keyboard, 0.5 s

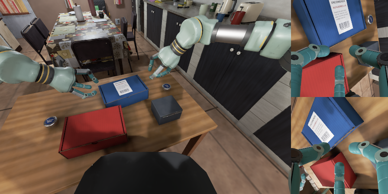R 38 322 477, -53 83 18, 50 47 -72, 36, tips 0 -26 147, 23 13 146, -22 13 146. L -225 325 384, 52 71 48, 52 -71 48, 37, tips 0 27 147, 23 -14 146, -23 -13 147. Base. Head 0 45. Camera 517, 0 71 70, 100 0 0

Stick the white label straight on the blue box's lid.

esc
